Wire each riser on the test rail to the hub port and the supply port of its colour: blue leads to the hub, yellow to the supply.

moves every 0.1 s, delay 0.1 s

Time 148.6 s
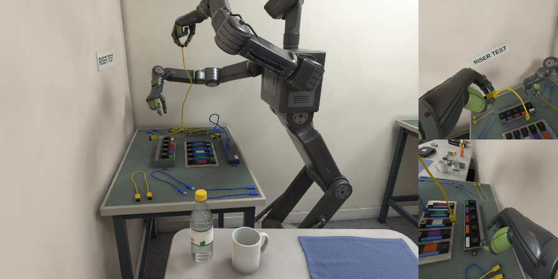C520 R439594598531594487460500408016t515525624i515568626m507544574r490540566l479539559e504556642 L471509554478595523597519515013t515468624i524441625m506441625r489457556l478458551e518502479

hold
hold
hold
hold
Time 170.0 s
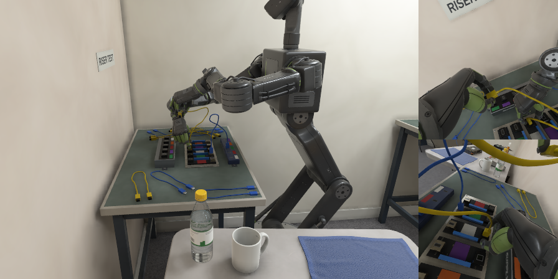C520 R474626568531595501500501400015t515526624i515569626m507543571r490541563l478540556e514579640 L466580544478593528597519513013t514468624i523440626m506441625r489457556l478458551e520544459

R497470501r500500502l500500502
R495463502m500500502
R494458504i500499500r500499501
R494455507500499500500r500499501l501500501e489478503
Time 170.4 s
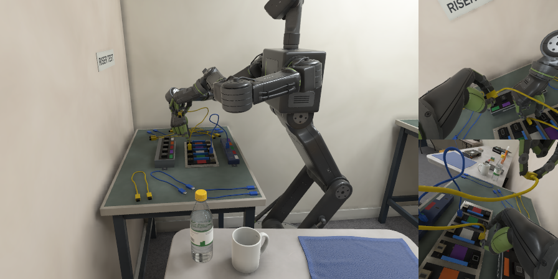C520 R472613569531595500500501400015t515526625i515569626m506543574r490541565l478540558e511573641 L467580544478593528597519513013t514468624i523440626m506441625r489457556l478458551e520544459

R494453511
R495456514l501499501
R497460514499500500500 L501497500501500500500
R498462510495500501500 L500486501505501499500
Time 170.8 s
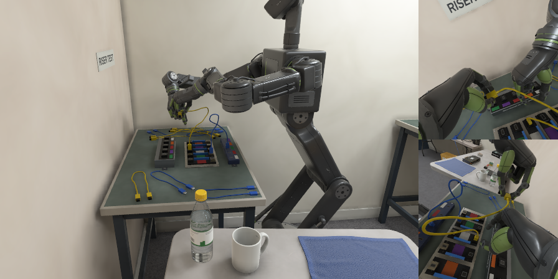C520 R469594574530595500500500400015t515526625i515568626m507543574r490540566l479539559e508564644 L466580544478593528597519513013t514468624i523440626m506441625r489457556l478458551e520544459

R497464506491500503500 L498475504510501498500t502488496i499505498
R491460505486499504500 L490473515515501497500
R482457507483499504500 L483480528519502496500
R470462509482500504500 L479498535520503496500
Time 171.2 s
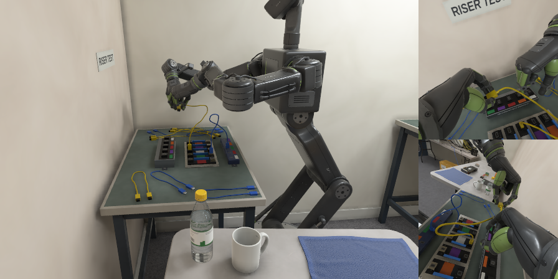C520 R466577576526595485501484401015t515526625i515568626m507543574r490540566l479539560e508561646 L463571549482588544598513515013t515468624i523440625m506441625r489457556l478458551e520543460

R462473509481500505500 L479517536520503496500
R462499506481499505500 L482531532520502496500
R466522502482499505500 L485538526520502497500
R479535498485500504500 L490540517518502498500t499488496i500506498
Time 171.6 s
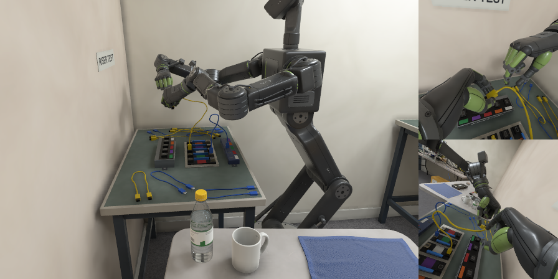C520 R450571578521589459504458409015t515526625i515568626m507543574r490540566l479539560e504560638 L455579564489573568599502513013t516467624i523439625m506441625r489457556l478458551e519557467

R491535496488501503500 L495537509516501498500
R499527496493501502500 L499529504512501498500
R502518497 L500519501508501499500
R502509498500500501500 L500510500
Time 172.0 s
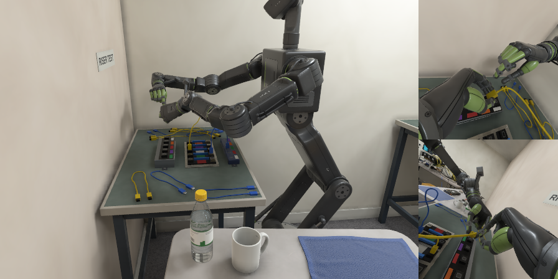C520 R445584577518583446506445417015t515526625i515568626m507543574r490540566l479539560e505566635 L452593569494557582599497510013t515468624i524440625m506441625r489457556l478458551e523569469

R502504498 L501504499
hold
hold
hold
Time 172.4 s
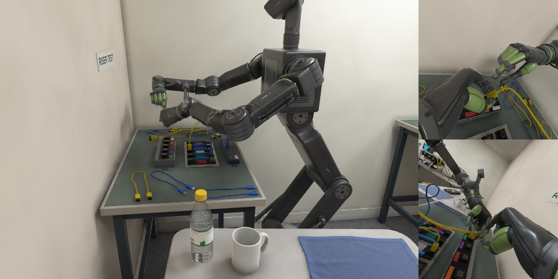C520 R445586576517583446506445417015t515526625i515568626m507543574r490540566l479539560e505567634 L452595569494556583599497510012t515468624i524440625m506441625r489457556l478458551e523570469

L501499500501500499500
hold
R502498500 L501499499500500500500
hold
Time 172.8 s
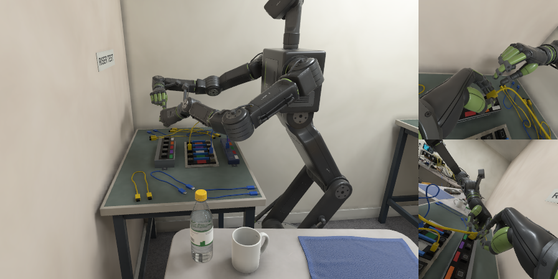C520 R445586576517583447506445417015t515526625i515568626m507543574r490540566l479539560e505566635 L452595569494555583599495510013t515468624i524440625m506441625r489457556l478458551e523569469

hold
hold
R507506498499501499500e503504505
R511513497498501498500
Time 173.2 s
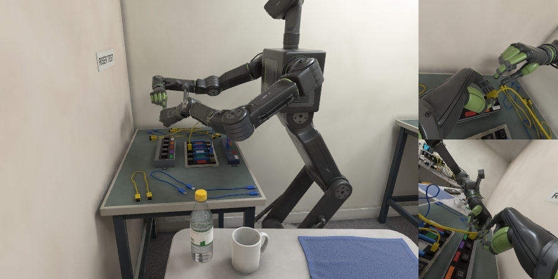C520 R446587576517582446505444417015t515526625i515568626m507543574r490540566l479539560e506567636 L452595569494555583599496510012t515468624i524440625m506441625r489457556l478458551e523569469

R513515497498501498500
R511511496498502499500
R510508496
R509504497
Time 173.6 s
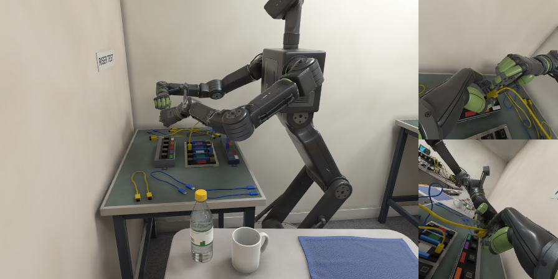C520 R451593575518581444502442418015t515526625i515568626m507543574r490540566l479539560e510573639 L452595569494555583599496510012t515468624i524440625m506441625r489457556l478458551e523569469

R506501498
hold
R501499499
Rt500505500i500495500
hold
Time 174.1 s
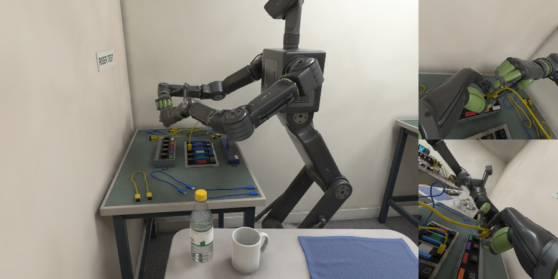C520 R452594574518581443502442418013t515527625i515567626m507543574r490540566l479539560e511574639 L452595569494555583599496510013t515468624i524440625m506441625r489457556l478458551e523569469

Rt500505500i500494500
Rt500505500i501494500
Rt500505500i501494500
Rt500505500
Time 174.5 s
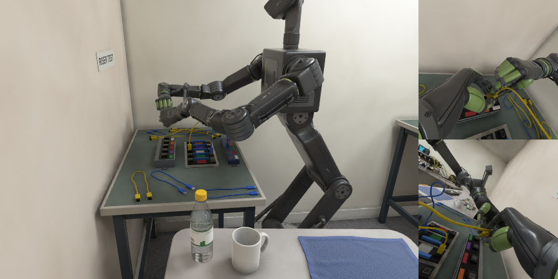C520 R452593574518581443502442418003t515534625i516560626m507543574r490540566l479539560e511574639 L452595569494555583599496510013t515468624i524440625m506441625r489457556l478458551e523569469

Rt500505500i500499500
Rt500501499i500496499 Lt501488497m500508496
Rt500504498i501492497m500500499r500500499l500500499
Rt501508497i502487496m500500497r500500497l500500498
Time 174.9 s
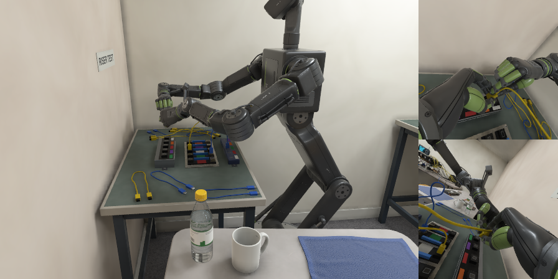C520 R452593574518580443502442418001t515535624i516559626m507543574r490540566l479539559e511574639 L452595569494555583599496510013t515468624i524440625m507441625r489457556l478458551e523569469

Rt501512496i502486495l501500497
Rm500500497r500500497
Ri502488496m500500497r500500497l501500497
Rm500500497r500500497
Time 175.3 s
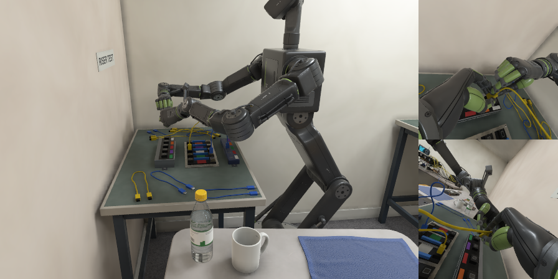C520 R452593574518580443502442418000t515536624i516558626m507543570r490540562l480539556e511574639 L452595569494555583599496510013t515468624i524440625m507441625r489457556l478458551e523569469

Rm500500497r500500497l500500498
Rm500500497r500500497l500500498
Lt501489497i499504499m499506497
Rt501511497m500500497r499501498l500501498 Lt500495499i500502500m500503499
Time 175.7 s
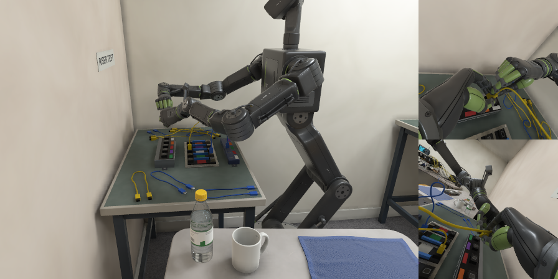C520 R452593574518580443502442418000t515536624i516558626m507544567r491540559l479539553e511574639 L452595569494555583599496510013t515468624i524440625m506441625r489457556l478458551e523569469

Lt500501500i500499500m500499500
Lt500503500i500497500m500497500
Rm500501498r500501499l500501499 Lt500504500i500495500m500496500
Lt500506500i500493500m500492500r500501504l501502502
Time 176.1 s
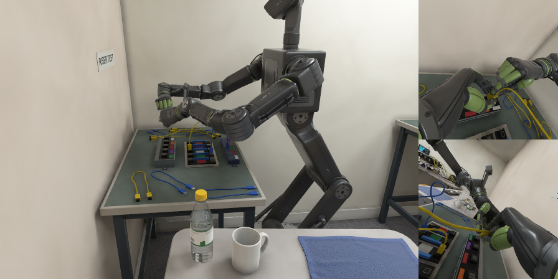C520 R452594574518581443502442418000t515536624i516558626m507544564r490541557l479540552e511574639 L452595569494555583599496510019t515471624i524437625m506438625r489457556l478458551e523569469

Lt500504500m500494500l501502503
Rr500501499l500501499 L502499500r501503504l500502506
Lr500501505
L502495494r500501505
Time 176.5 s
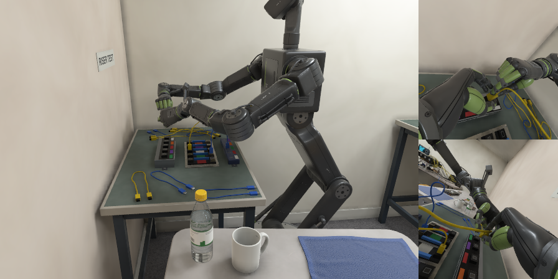C520 R452594574518581443502442418000t515536624i516558626m507545563r490542556l478542551e511574639 L452595569494555583599496510028t515475624i524432625m507432625r490460562l478461557e523569469

L502490486r500499503l501500502
L503485479t500499500r500500502l501500502
L503483476r500500502
R499495504506499501500 L503488482
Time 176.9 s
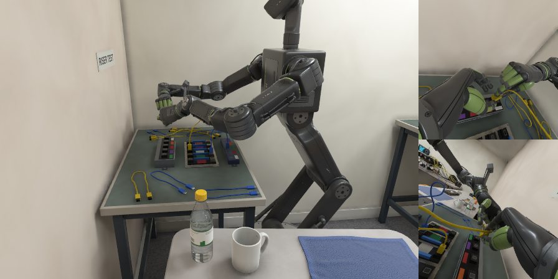C520 R452594574518581443502442418000t515536624i516558626m507545563r490542556l478542551e511574639 L453590561494555583599496510028t515475624i524432625m507432625r490460565l479461559e525565462

R495492512513499502500 L502495493
R491496518517499503500
R490504519518499504500
R490510518518498504500 L501499500
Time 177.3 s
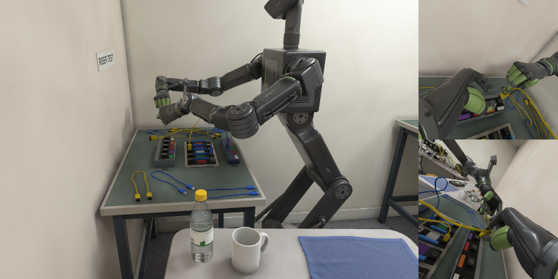C520 R448593582515592463506462408000t515536624i516558626m507545563r490542556l478542551e507567640 L453589560494555583599496510028t515474624i524432625m507432625r490460566l479461560e525564460

R492514516519498504500
R494517512519499504500
R495520510518499504500
R497519507515499503500
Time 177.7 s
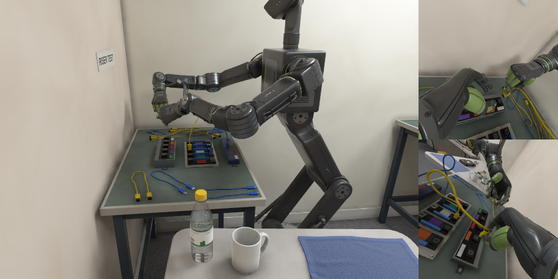C520 R444601589510599489509488401000t515536624i516558626m507545563r490542556l478542551e505562638 L453589560494555583599496510028t515474624i524432625m507432625r490460566l479461560e525564460

R498518504512499503500
R499517502507499502500
R500516501
R501511500
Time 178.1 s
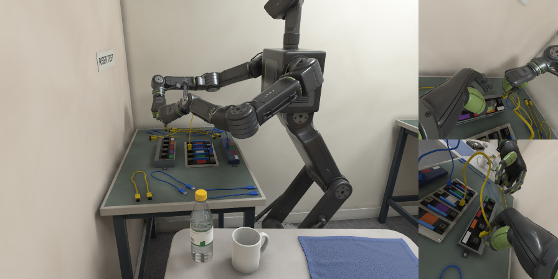C520 R443609591508600501511500401000t515536624i516558626m507545563r490542556l478542551e504563636 L453589560494555583599496510028t515474624i524432625m507432625r490460566l479461560e525564460

R502504500
R502500500
hold
hold
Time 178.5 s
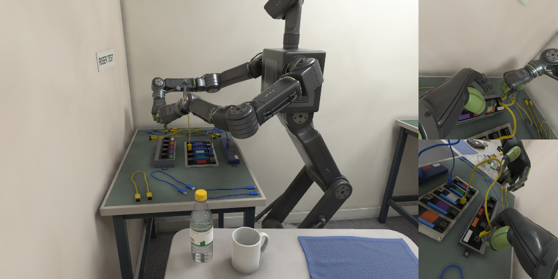C520 R443611592508600501511500401000t515536624i516558626m507545563r490542556l478542551e504563636 L453589560494555583599496510028t515474624i524432625m507432625r490460566l479461560e525564460

hold
hold
hold
R502504500502500501500
R502509501503500501500
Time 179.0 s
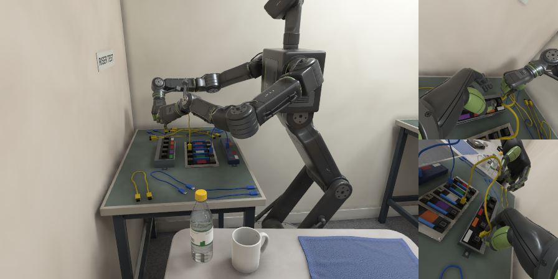C520 R443612592508600502511501401000t515536624i516558626m507545563r490542556l478542551e504563636 L453589560494555583599496510028t515474624i524432625m507432625r490460566l479461560e525564460

R502509501503500501500
R502506500
R502505499
R501504500
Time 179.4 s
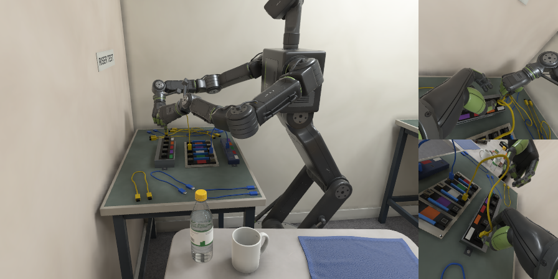C520 R443615592507600504511504401000t515536624i516558626m507545563r490542556l478542551e505565636 L453589560494555583599496510028t515474624i524432625m507432625r490460566l479461560e525564460

R501503500
R502503500
hold
hold
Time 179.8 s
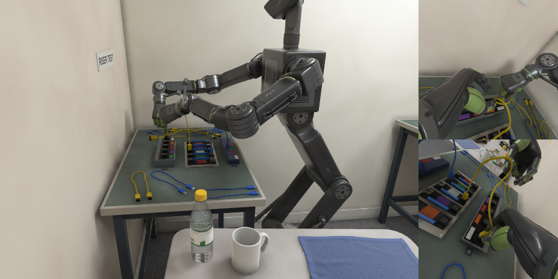C520 R443616592507600504511503401000t515536624i516558626m507545563r490542556l478542551e505565635 L453589560494555583599496510028t515474624i524432625m507432625r490460566l479461560e525564460

R501501500500501500500
hold
hold
hold
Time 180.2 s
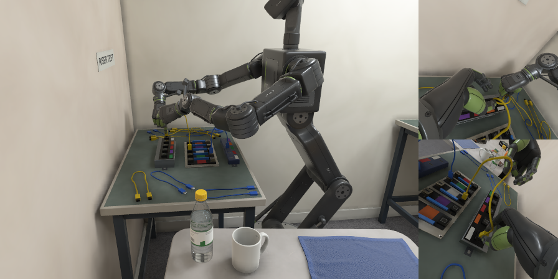C520 R443616592507600504510503401000t515536624i516558626m507545563r490542556l478542551e505565635 L453589560494555583599496510028t515474624i524432625m507432625r490460566l479461560e525564460

hold
R503501501500501500500t503517494i503483494r500501500l500500501
R503501502500502500500t503520492i504481492
R503502502500504500500i504480492
R502503502500504500500
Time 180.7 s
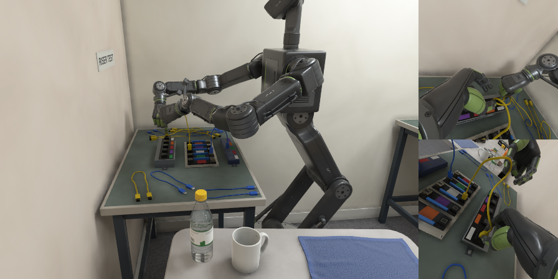C520 R443616592506600503507503400000t516537624i521558626m507545563r490543556l478542551e506566637 L453589560494555583599496510028t515474624i524432625m507432625r490460566l479461560e525564460

R503503502500500500500i498479491l501500499
R502502501500496500500t507517494i495480491
R501501500500496500500t510515494i494480490
R501501500501498500500
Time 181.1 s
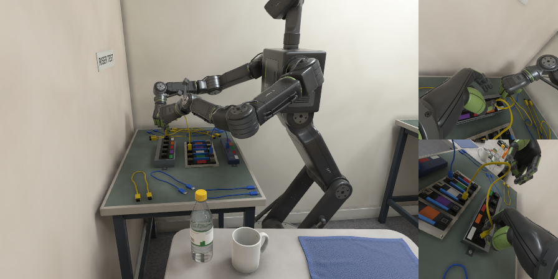C520 R443617592506600503510503401000t509538623i517557626m507545563r490543556l478542551e505566636 L453588560494555583599496510028t515474624i524432625m507432625r490460566l479461560e525564460

Rt514519493i502481492
Ri503483493
Rt506521492
Rt500521492
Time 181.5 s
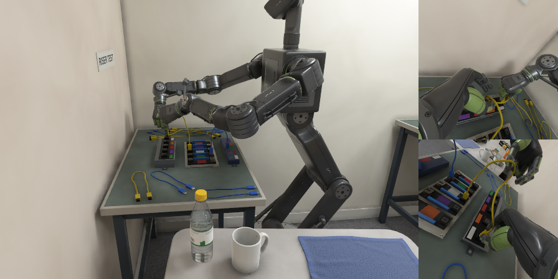C520 R443617592507600504510503401000t521536624i516557625m507545563r490543556l479542551e505566636 L453589560494555583599496510028t515474624i524432625m507432625r490460566l479461560e525564460

hold
hold
Rt498519493i503481492
hold
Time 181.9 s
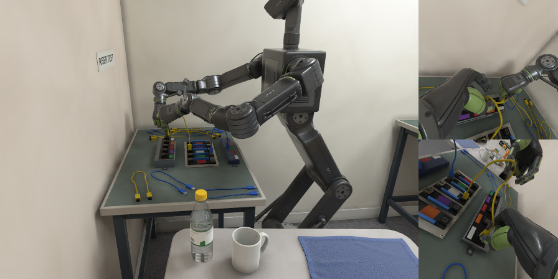C520 R443617592507600504510503401000t520537624i516558626m507545563r490543556l479542551e505566636 L453589560494555583599496510028t515474624i524432625m507432625r490460566l479461560e525564460

hold
hold
hold
Rt498519493i504480492
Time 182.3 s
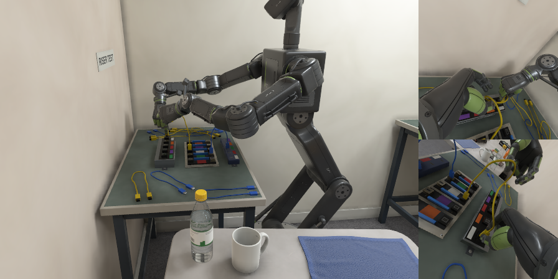C520 R443617592507600504510503401000t520537624i516558626m507545563r490543556l479542551e505566636 L453589560494555583599496510028t515474624i524432625m507432625r490460566l479461560e525564460

hold
hold
hold
hold
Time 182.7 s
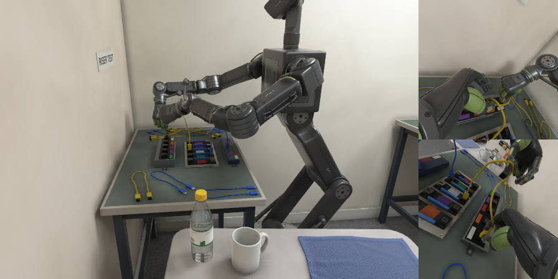C520 R443617592507600504510503401000t515537624i521558626m507545563r490543556l479542551e505566636 L453589560494555583599496510028t515474624i524432625m507432625r490460566l479461560e525564460

hold
Rt505518493i499479491
hold
hold
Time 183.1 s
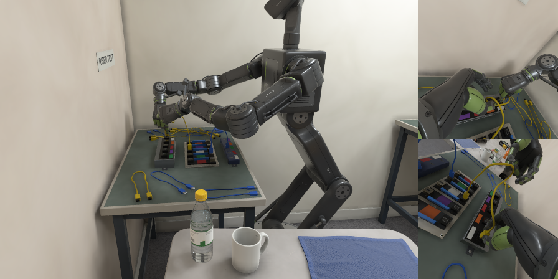C520 R443617592507600504510503401000t514538624i520558626m507545563r490543556l479542551e505566636 L453589560494555583599496510028t515474624i524432625m507432625r490460566l479461560e525564460

hold
Rt506518493
hold
hold
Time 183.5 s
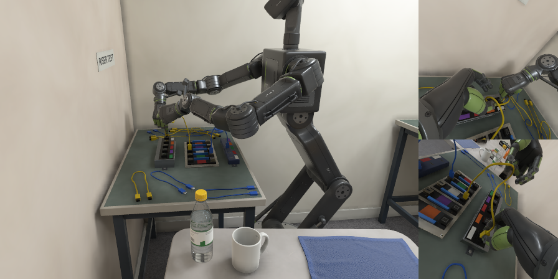C520 R443617592507600504510503401000t515537624i519558626m507545563r490543556l479542551e505566636 L453589560494555583599496510028t515474624i524432625m507432625r490460566l479461560e525564460

R501497500t507516494i500481492
R501492499t506515495i499483493
R501485499t505514495i500484494e496492501
R501480499t501513496i501486495e496490502
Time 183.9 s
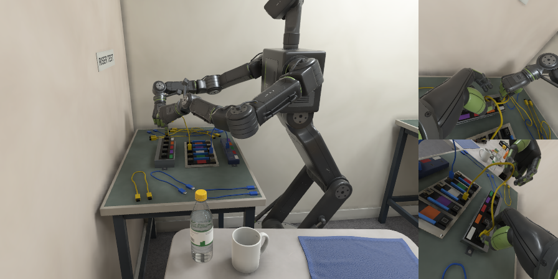C520 R443614592507600504510504401000t520536624i516558626m507545563r490543556l479542551e505564637 L453589560494555583599496510028t515474624i524432625m507432625r490460566l479461560e525564460

R501483499i502487496e497492501
R502490500t499512496
R502496500t499512496
hold
